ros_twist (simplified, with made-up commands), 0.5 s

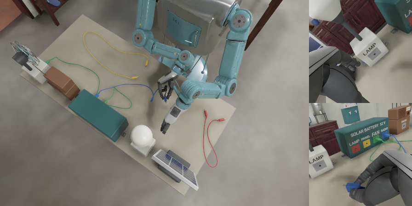R 499 124 834, 64 47 -61, 59 -81 0, 0, tips 16 36 124, 16 58 125, 6 44 66. L 601 216 871, 0 0 -100, -100 0 0, 96, tips 15 12 123, 21 -106 124, 4 -106 125. Base. Camera 866 295 1841, -29 -18 -94, -57 82 1

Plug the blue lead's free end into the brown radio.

right_twist: {linear: {x: 0.000, y: 0.000, z: 0.000}, angular: {x: 0.00, y: 0.00, z: 0.00}}
right_gripper: {position: 0.000}
right_thumb: {thumb_x: 0.000, thumb_y: 0.000, thumb_z: 0.000}
right_index: {index_x: 0.000, index_y: 0.000, index_z: 0.000}
right_middle: {middle_x: 0.000, middle_y: 0.000, middle_z: 0.000}
left_twist: {linear: {x: 0.000, y: 0.000, z: 0.000}, angular: {x: 0.00, y: 0.00, z: 0.00}}
left_gripper: {position: 0.096}
left_thumb: {thumb_x: 0.000, thumb_y: 0.000, thumb_z: 0.000}
left_index: {index_x: 0.000, index_y: 0.000, index_z: 0.000}
left_middle: {middle_x: 0.000, middle_y: 0.000, middle_z: 0.000}
cmd_vel: {linear: {x: 0.014, y: -0.033}, angular: {z: 0.001}}
